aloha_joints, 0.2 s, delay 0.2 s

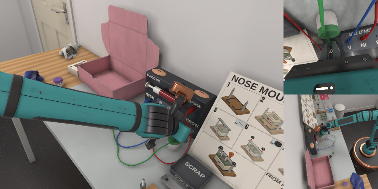R joints 1 6 112 50 19 -60, 842 39 54, 75 23 -62, -30 95 0, 12. Camera 470 -371 554, 36 75 -56, 91 -42 3
[0.022, 0.099, 1.948, 0.872, 0.332, -1.049, 0.11]

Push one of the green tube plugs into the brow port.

[0.013, 0.125, 1.917, 0.851, 0.330, -1.022, 0.00]
